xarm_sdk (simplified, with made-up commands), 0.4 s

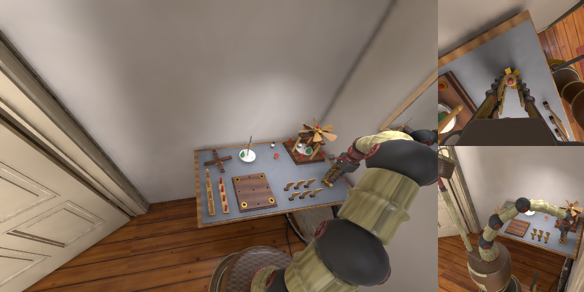R 533 -467 73, 0 -1 -100, -97 23 -1, 26. Base. Camera 59 186 829, 69 2 -72, 2 -100 0
arm.set_servo_cartesian([532.7, -466.9, 73.5, -179.6, -0.4, -103.5])
arm.set_gripper_position(170)
base.move(0.0, 0.0, 0.0)

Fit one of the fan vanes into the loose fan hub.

arm.set_servo_cartesian([514.9, -426.7, 125.6, -177.7, -8.6, -100.7])
base.move(0.1, 0.0, 0.0)
